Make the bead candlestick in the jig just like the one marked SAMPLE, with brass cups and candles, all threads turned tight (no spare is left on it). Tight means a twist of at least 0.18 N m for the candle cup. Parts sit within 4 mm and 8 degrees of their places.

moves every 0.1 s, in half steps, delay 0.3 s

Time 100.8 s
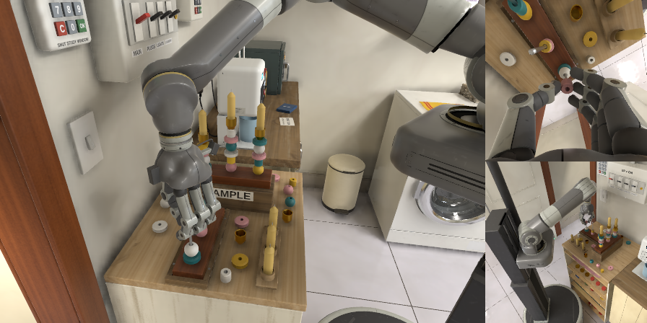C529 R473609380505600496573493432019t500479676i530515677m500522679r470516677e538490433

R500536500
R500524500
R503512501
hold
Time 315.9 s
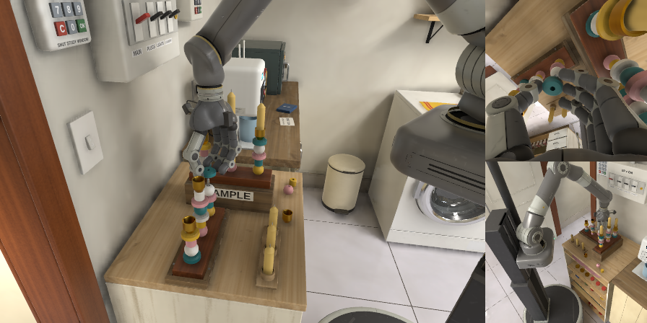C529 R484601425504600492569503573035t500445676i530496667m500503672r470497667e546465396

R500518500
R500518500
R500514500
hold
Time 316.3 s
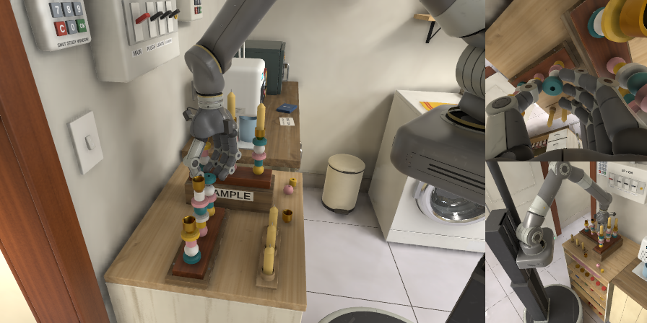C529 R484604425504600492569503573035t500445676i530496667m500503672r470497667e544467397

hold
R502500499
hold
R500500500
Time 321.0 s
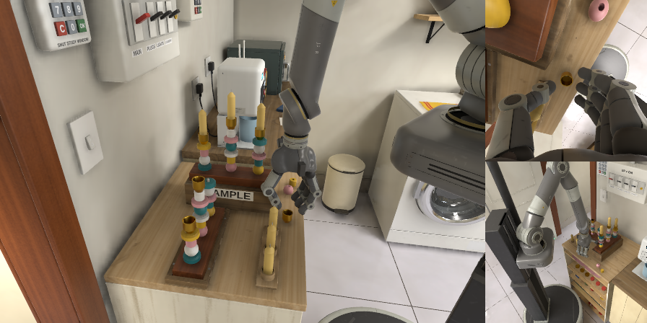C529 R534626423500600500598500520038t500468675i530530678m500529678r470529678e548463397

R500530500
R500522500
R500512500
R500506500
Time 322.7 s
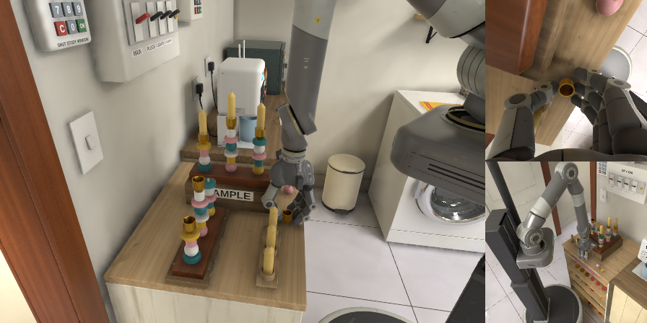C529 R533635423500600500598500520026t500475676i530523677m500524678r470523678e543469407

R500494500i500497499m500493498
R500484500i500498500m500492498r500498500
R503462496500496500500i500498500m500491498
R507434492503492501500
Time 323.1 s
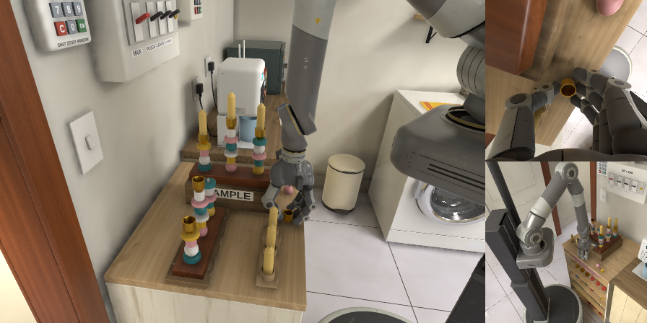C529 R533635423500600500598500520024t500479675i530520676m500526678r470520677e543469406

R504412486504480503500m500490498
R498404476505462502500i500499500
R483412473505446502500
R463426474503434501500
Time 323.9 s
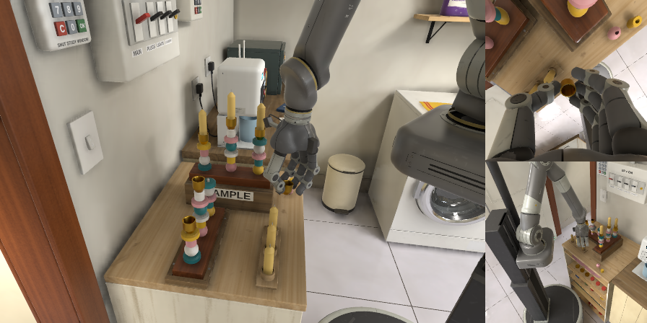C529 R527604416496600503572501570024t500479675i530518676m500525679r470518677e566448384

R417472506501420497500
R415474507499422498500
R413478508499422498500
R413480511502422499500
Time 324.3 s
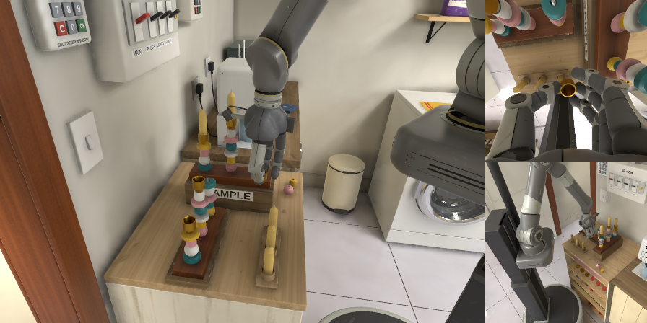C529 R506595416498600501509499600024t500479675i530517676m500525679r470518677e564449387

R416484513502426499500
R423486512502432499500
R441492509501448502500
R464498506501468502500
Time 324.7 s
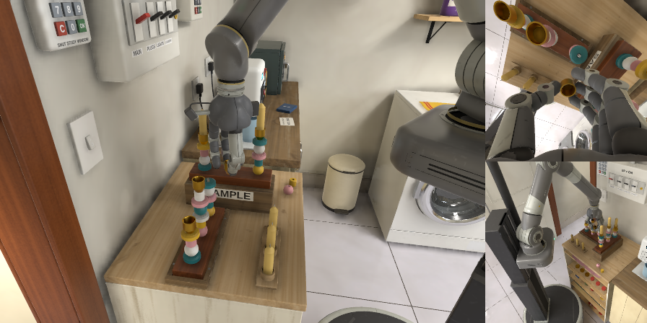C529 R489592418499600501458499591024t500479675i530517676m500525679r470518677e557454393

R484500504501484502500
hold
R497500499
R499500498498500501500
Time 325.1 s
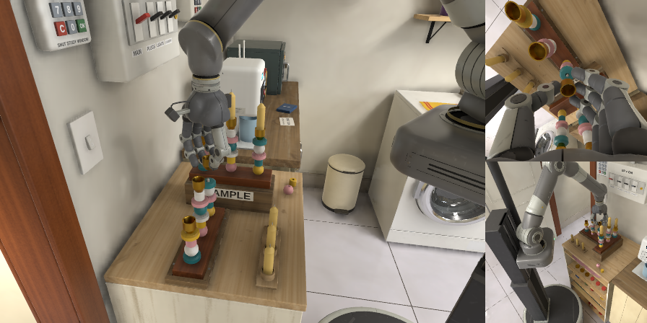C529 R480591420499600502434498575024t500479675i530517676m500525679r470518677e553458396

hold
Rm500489497r500499500
hold
hold
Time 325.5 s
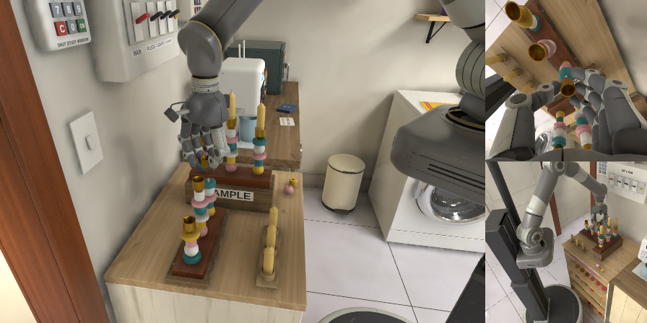C529 R480591420499600501434498575024t500479675i530517676m500525679r470518677e553458397

R503506501501500502500
R503516501504500503500
R502522499506500506500
R503524496504500507500
R504522498503500505500
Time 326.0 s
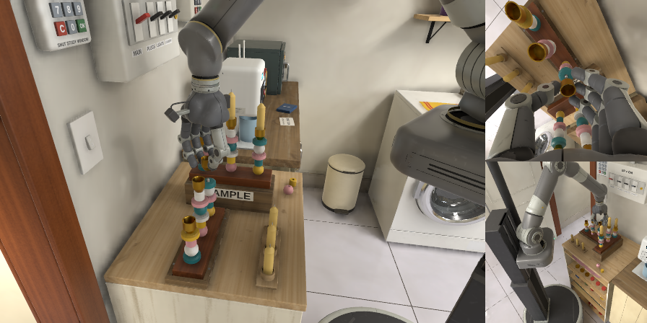C529 R480592420498600502434497575023t500478675i530517676m500525679r470517677e552458396

R503518501
R501514502
R500512500
hold
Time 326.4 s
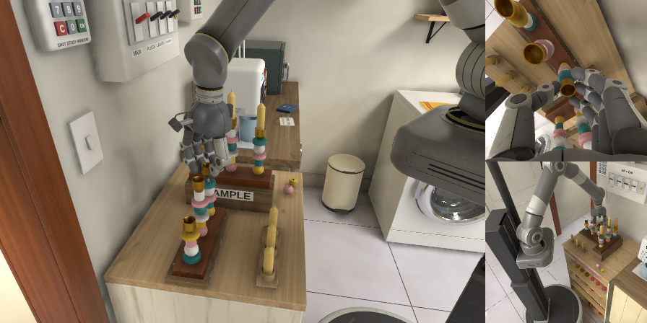C529 R480598419494600505434492575023t500478675i530517676m500525679r470517677e551459395

R500502500
hold
hold
R499502498500530500500
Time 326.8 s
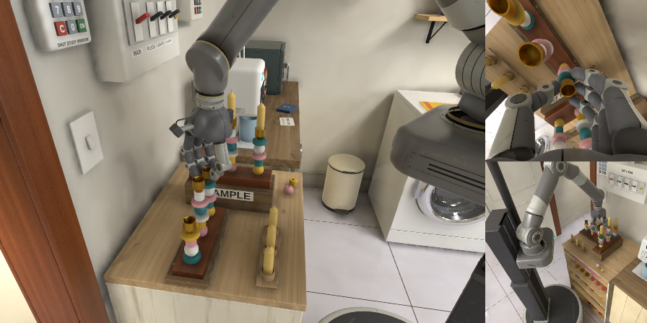C529 R480599419494600505434492575023t500479675i530517676m500525679r470517677e551460395

R499502498500558500500
R499500498500566500500
R497502499500564500500
R499502498500540500500
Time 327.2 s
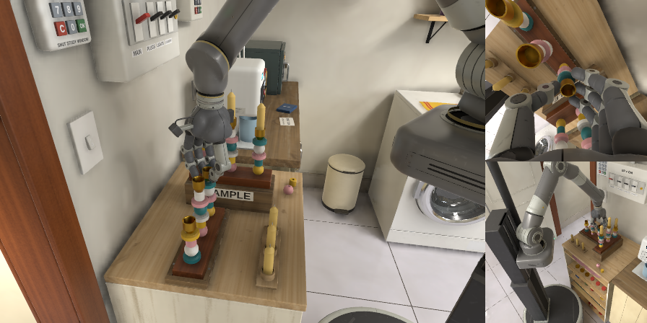C529 R480599419494600506446492584023t500479675i530517676m500525679r470517677e550461392

R500500500
hold
hold
Rt500504499m500492497
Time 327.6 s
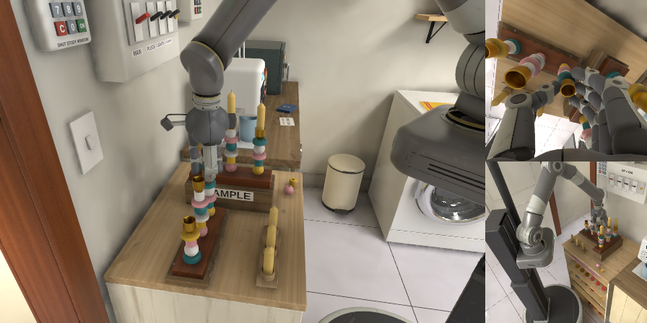C529 R480599419497600507480492598023t500479675i530517676m500525679r470517677e549462387

Rt500501500m500497499
Rt500499500i500501500m500501500r500501500
Rt500498500i500502500m500502500r500503500
Rt500496500i500504500m500503500r500504500
Rt500495500i500505500m500504500r500505500
R500500500t500494500i500507501m500504500r500508501
Ri500507501m500501499r500507501e498502492
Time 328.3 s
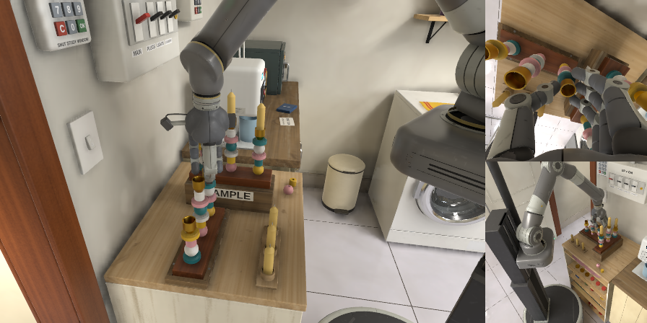C529 R480599419497600507480492598028t500476675i530519676m500527679r470519677e549462387

Rt500496501
Ri500504501m500498500
R501500502500496500500m500499500r500502500
R501500502497474499500
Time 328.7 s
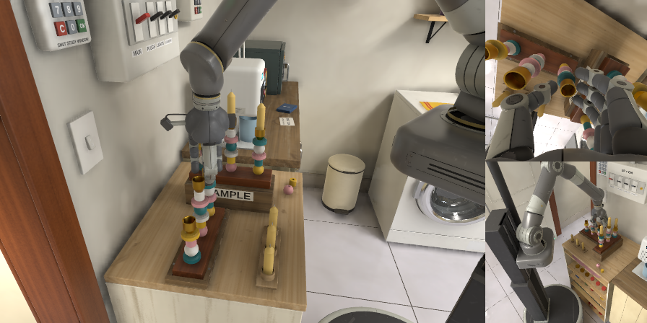C529 R480599419497600507480493598035t500471675i530526677m500530678r470527678e548463386

R501500502495448496500
R502500504495426496500
R500500504495412496500
R502500504494408494500
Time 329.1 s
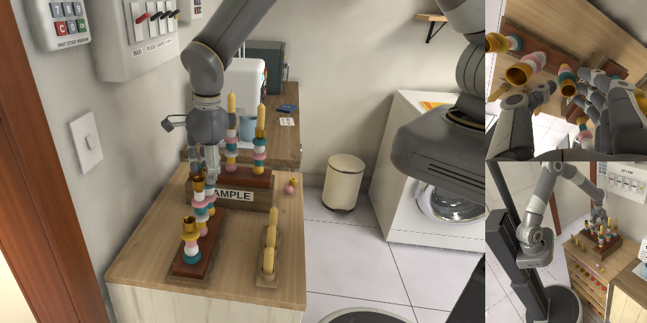C529 R480600419497600505460494592036t500470676i530528678m500529678r470528678e548462390

R501500502496408493500
R499500503498406496500
R501500502499406498500
R501500502500408500500
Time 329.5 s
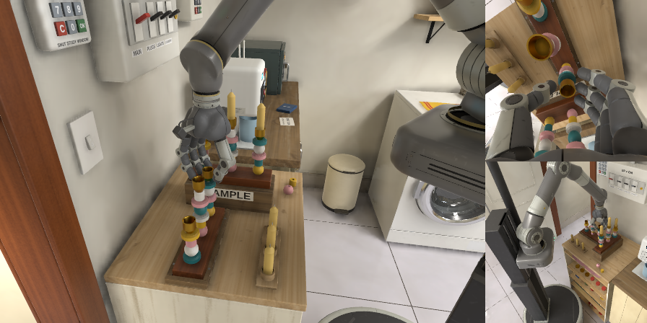C529 R480600420500600501410499544036t500470676i530528678m500529678r470529678e549461402

R501500502500410500500
R501500502499422498500
R500500500499438498500
R500500500500464500500
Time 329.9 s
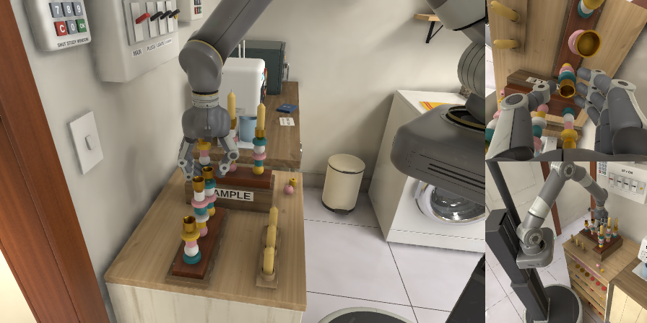C529 R480600420500600501404500473036t500470676i530528678m500529678r470529678e550461410

hold
hold
Rt500505500i500496500m500496500r500497500
Ri500495500m500495500r500496500
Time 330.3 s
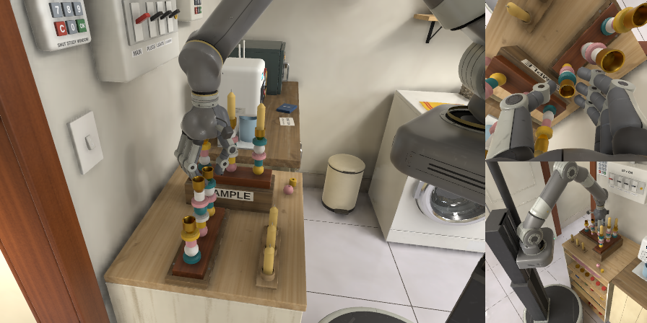C529 R480600420500600501416500446036t500470676i530528678m500529678r470529678e551462413

Rt500505500m500495500r500496500
Rt500505500i500495500m500495500r500496500
Rm500500499r500496500
Rt500501499i500501500m500499499r500501500
Rt500503499i500500499m500497499r500500499
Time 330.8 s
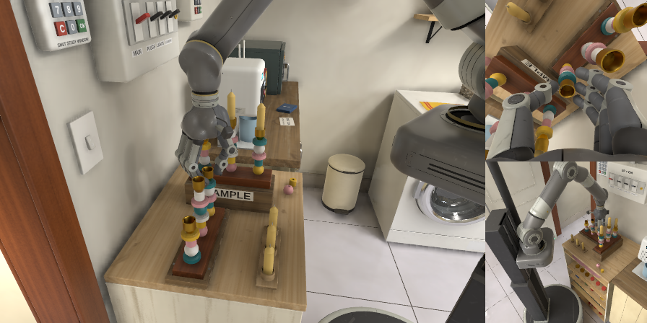C529 R480600420500600500416500446027t500475676i530523678m500525679r470524678e551462413

Rt500507497i500498499m500494499r500499499
R500500500500504500500t500509497i500496499m500493499r500496499
R500500500498530501500
R500498500498560501500m500493498
R499498498500586500500i500498500m500492498
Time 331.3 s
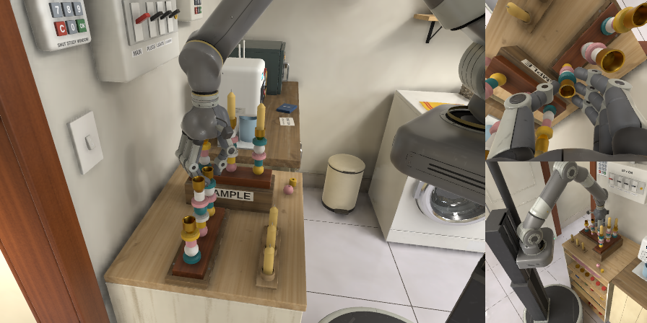C529 R480600420500600500415500447025t500477675i530521677m500525678r470522677e551462413

R499500498502602499500m500491498r500499500e491500453
R499500498500608500500
R499500498500608500500r500499500
R500500500500608500500
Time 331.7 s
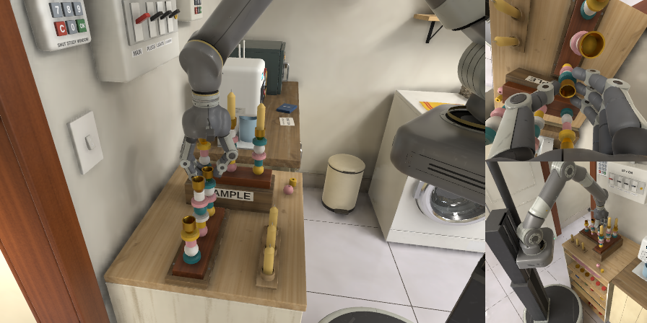C529 R480600420500600500401500517024t500478675i530518677m500525678r470520677e549461406

R499500498500608500500
R499500498500608500500
R498500501502608499500
R498500501502608499500
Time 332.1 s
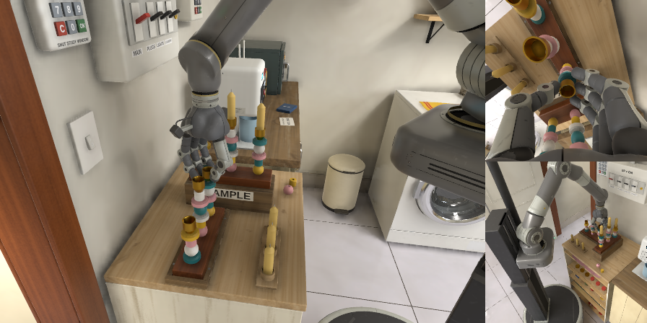C529 R480600419500600500439500579024t500478675i530518677m500525679r470519677e548462397

R498500501500608500500e491516450
R499500503500608500500
R499500503500608500500
R499500503500608500500
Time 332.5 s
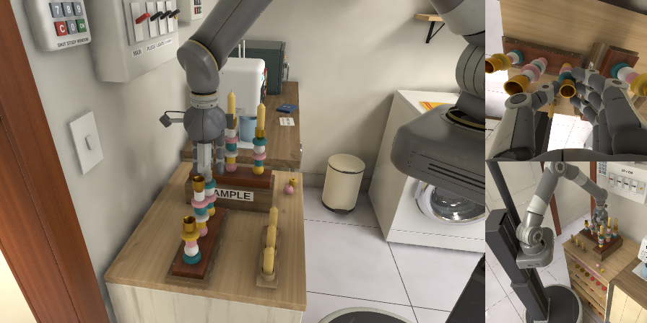C529 R480600419500600500519500598024t500478675i530518677m500525679r470519677e546465387

R501500502500604500500
R501500502500592500500
R501500502500572500500
R500500500500540500500
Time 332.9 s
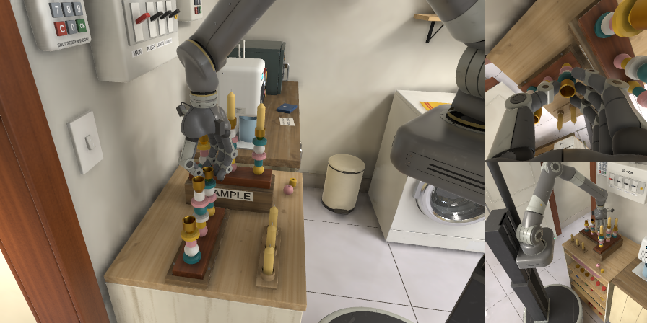C529 R479600420500600500586500552024t500478675i530518677m500525679r470519677e544470377

hold
hold
Rt500506499m500493498
Rt500502499m500498499
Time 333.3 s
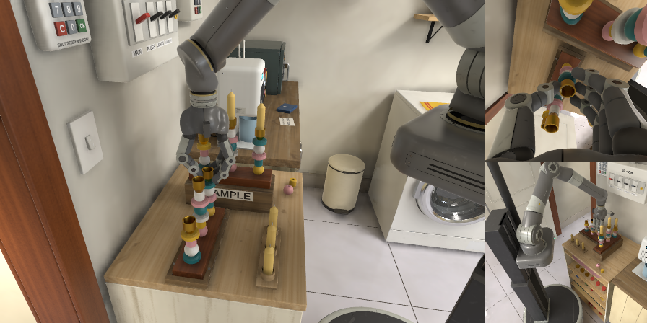C529 R479600420500600499598500519024t500478675i530518677m500525679r470519677e543472373

Rt500499500i500501500m500501500r500501500
Rt500498500i500503500m500502500r500502500
Rt500497500i500504500m500503500r500504500
Rt500496500i500505500m500504500r500505500
Rt500494500i500507501r500506501
Ri500507501m500501500r500505501
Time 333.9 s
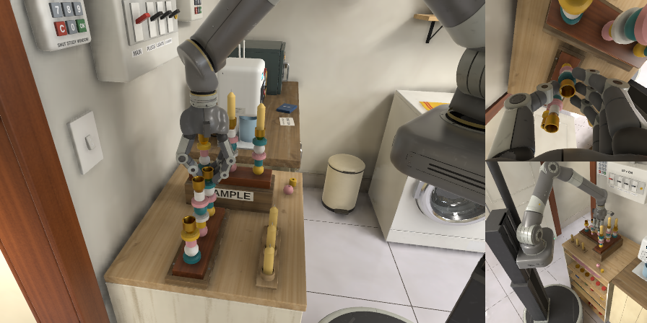C529 R479600420500600499598500520028t500476676i530520677m500527679r470521677e543472373

Rr500504501
Rm500499499
R500498500500496500500
R500498500500470500500
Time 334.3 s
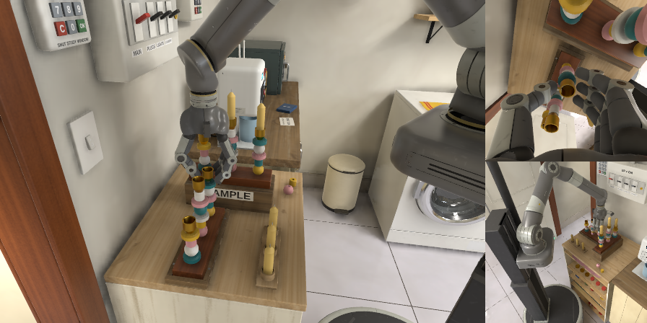C529 R479600420500600499598500520036t500470676i530527678m500530679r470527677e543472373

R500500500500440500500
R503500501500414500500
R503500501500398500500
R502498499500394500500r500501500
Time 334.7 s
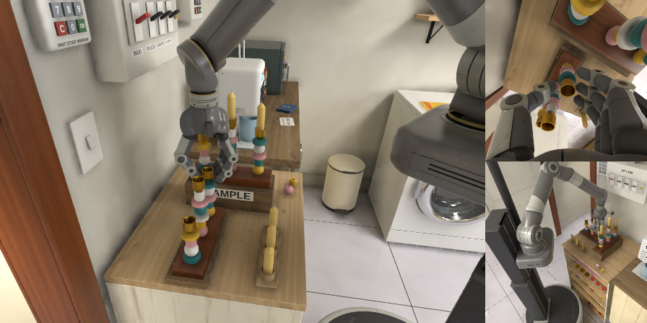C529 R479600420500600500590500543036t500470676i530528678m500529678r470528678e544470376

R502498499500392500500
R502498499500392500500
R502498499498392501500
R504500500498392501500
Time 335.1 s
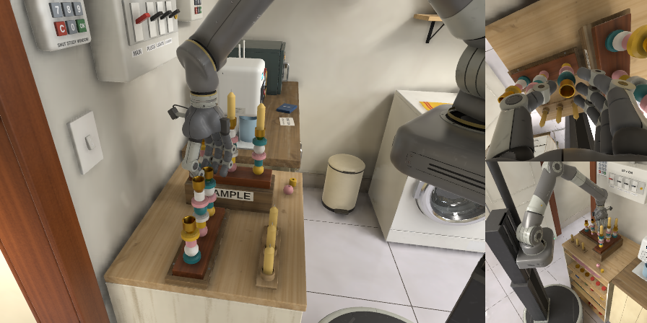C529 R479600420500600500531500595036t500470676i530528678m500529678r470528678e546466386

R504500503500392500500
R503500501500392500500
R501500502500394500500
R501498502499394498500e506496536
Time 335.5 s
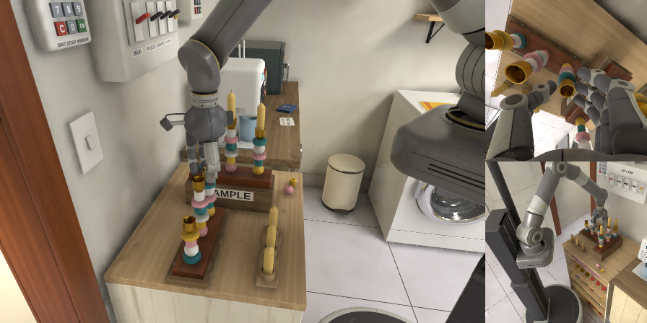C529 R480600420500600500440500580036t500470676i530528678m500529678r470528678e548462396

R501498502499392498500
R501500502500392500500
R501500502500396500500
R501500502500410500500
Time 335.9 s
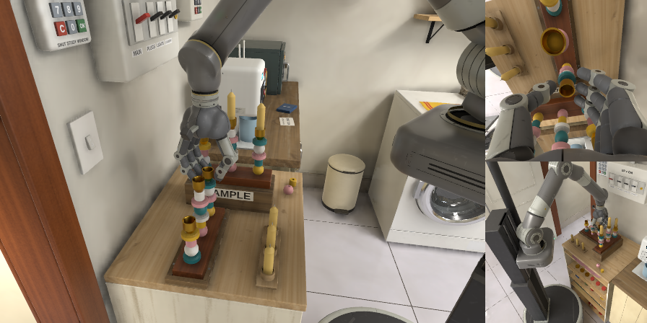C529 R480599420500600500400500508036t500470676i530528678m500529678r470528678e549461405

R501500502500428500500
R500500500499460498500
R500500500499488498500
hold
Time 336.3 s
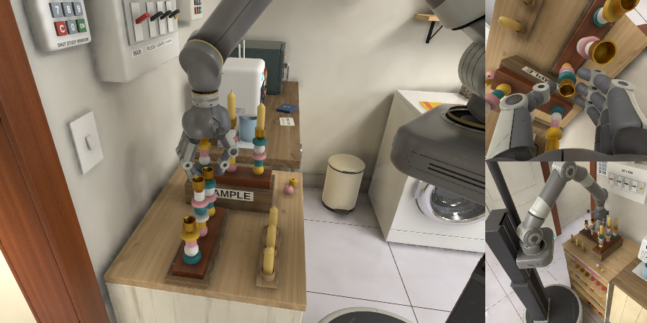C529 R480599420500600500413500451036t500470676i530528678m500529678r470528678e551461412

hold
Rt500504500i500496500m500496500r500497500
Rr500496500
Rt500504500i500496500m500496500
Rt500504500i500496500m500496500r500496500
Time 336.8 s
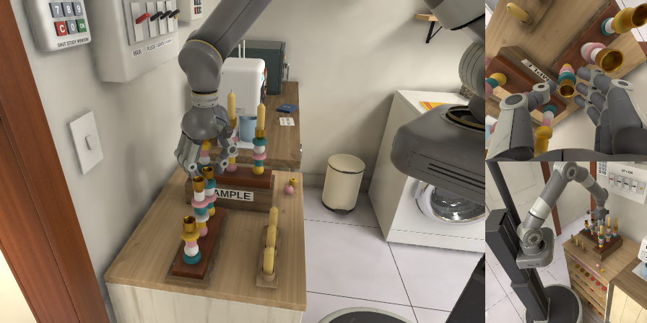C529 R480599420500600500416500446035t500470676i530528678m500528678r470528678e551462413

Rt500504500i500496500m500501500r500496500
Rm500501500r500496500
Rt500501500i500501500m500499500r500501500
Rt500504498i500499499m500496499r500500499
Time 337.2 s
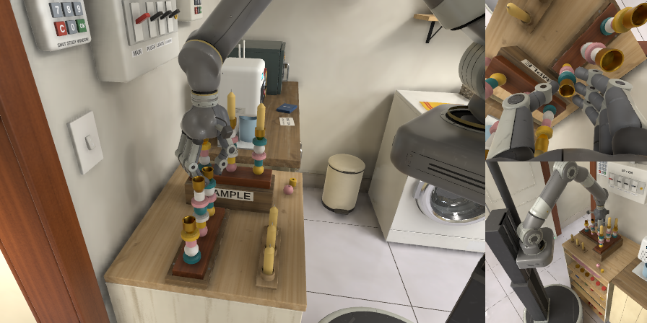C529 R480599420500600500416500446027t500475676i530522678m500525678r470523678e551462413

Rt500508497i500498499m500494499r500498499
hold
R500500500500506500500t500508498i500497500m500494499r500497500
R500500500500530500500m500493499
R499500498501560502500i500498500r500498500
R500500496501586502500t500507498i500498500m500491498
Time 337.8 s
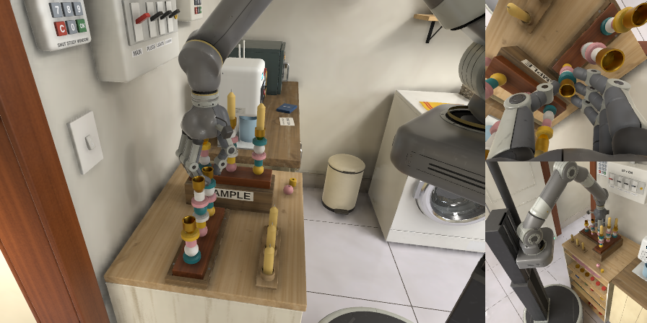C529 R480600420500600500415500447025t500477675i530520677m500526678r470520677e551462413

R501500497500602500500r500498500
R499500498500606500500t500508498i500498500
R499500498500608500500e492504455
R499500498500608500500t500507498
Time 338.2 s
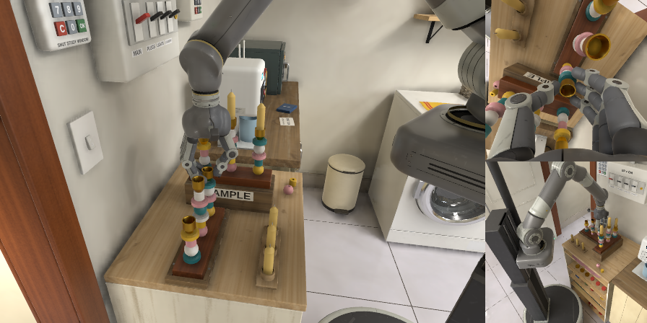C529 R480600420500600500400500507024t500478675i530517677m500525679r470518677e550461407

R499500498500608500500t500506498m500492498
R497500499500608500500t500504499i500501500m500493498r500501500
R497500499500608500500t500503499i500502500m500494498r500502500
R498500501500608500500t500502499
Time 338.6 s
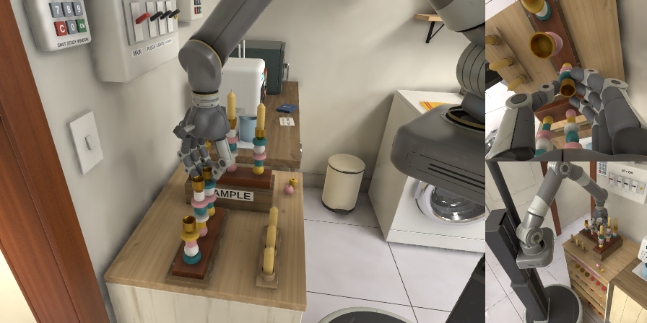C529 R480600420500600500431500572024t500478675i530516677m500525679r470517677e548462397

R498500501500608500500i500502501r500502501
R498500501502608499500t500503499i500501500
R498500501502608499500t500506498i500499500m500493498r500499500e491522446
R498500501501606502500t500508498
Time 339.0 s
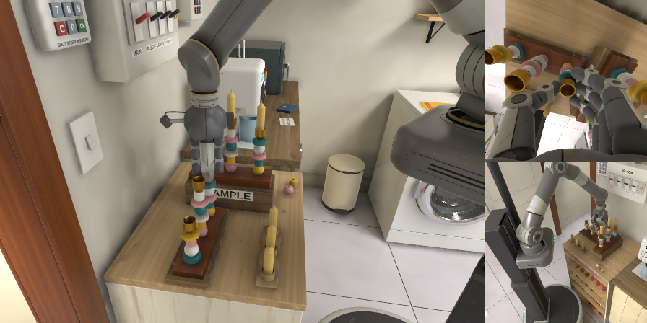C529 R480600420500600499509501600025t500477676i530518677m500525678r470519677e546465388

R499500503501604502500
R499500503500592500500t500506498m500492498
R501500502500572500500m500493498
R501500502500540500500t500504499
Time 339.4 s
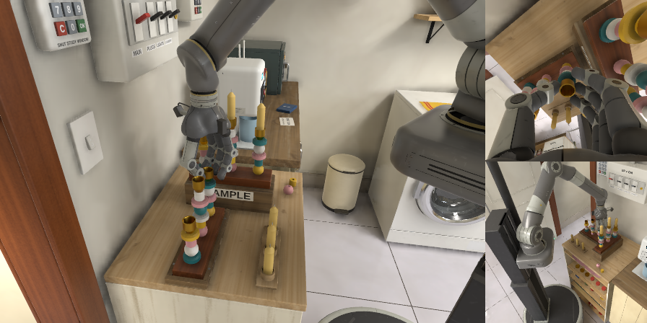C529 R479600420499600500580501560024t500478675i530517677m500525678r470519677e544469377

Rt500503499i500501500r500501500
Rt500502499m500494498
R500500500500500500500
Ri500501500
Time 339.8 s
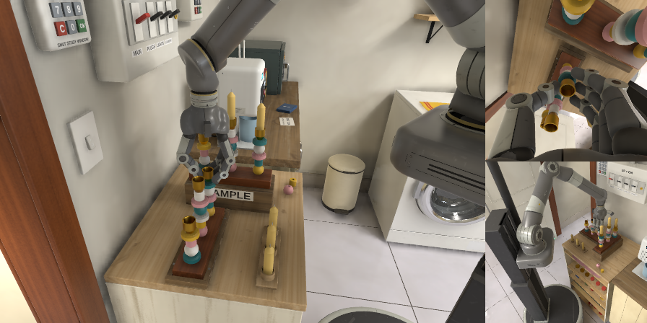C529 R479600420500600500598500520024t500478676i530517677m500525678r470518677e544472373

Rt500505499m500493499
Rt500504499i500499500m500495499r500499500
Rt500501500i500499500m500498500r500499500
Rt500499500i500501500m500501500r500501500
Rt500497500i500503500m500502500r500503500
Rt500496500i500504500m500503499r500505500
Rt500495500i500505500m500504499r500505500
Rt500494500i500508501m500504500r500506501
Rm500501500r500505501
